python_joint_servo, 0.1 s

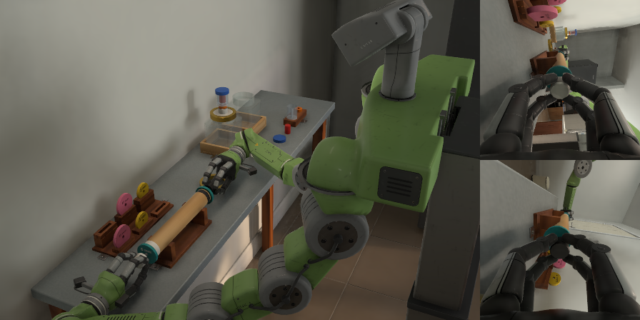R joints 26 34 9 51 154 -158 -28, 569 -181 73, -1 99 -10, -15 10 98, 5, tips 19 -11 146, 18 11 146, -18 10 146, -18 -11 146. L joints 26 32 15 39 156 -157 147, 566 185 65, 1 -100 0, -12 0 99, 6, tips 19 10 146, 18 -11 146, -18 -11 146, -18 11 146. Torso joints 617. Base. Camera -152 1009 955, 40 -77 -50, -89 -45 -2
right.servo_j([0.446, 0.588, 0.165, 0.886, 2.691, -2.754, -0.497])
right.gripper.move(0.005)
right.move_thumb(0.019, -0.011, 0.146)
right.move_index(0.018, 0.011, 0.146)
right.move_middle(-0.018, 0.010, 0.146)
right.move_ring(-0.018, -0.011, 0.146)
left.servo_j([0.460, 0.551, 0.270, 0.689, 2.724, -2.734, 2.557])
left.gripper.move(0.006)
left.move_thumb(0.019, 0.010, 0.146)
left.move_index(0.018, -0.011, 0.146)
left.move_middle(-0.018, -0.011, 0.146)
left.move_ring(-0.018, 0.011, 0.146)
torso.move(0.617)
base.move(0.000, 0.000, 0.000)

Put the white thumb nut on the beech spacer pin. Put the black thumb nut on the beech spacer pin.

right.servo_j([0.445, 0.606, 0.115, 0.913, 2.675, -2.741, -0.924])
right.gripper.move(0.000)
right.move_thumb(0.018, -0.009, 0.145)
right.move_index(0.020, 0.005, 0.144)
right.move_middle(-0.016, 0.006, 0.144)
right.move_ring(-0.016, -0.005, 0.144)
left.servo_j([0.459, 0.518, 0.335, 0.652, 2.700, -2.714, 2.874])
left.gripper.move(0.000)
left.move_thumb(0.019, 0.008, 0.145)
left.move_index(0.018, -0.008, 0.144)
left.move_middle(-0.018, -0.008, 0.145)
left.move_ring(-0.018, 0.007, 0.144)
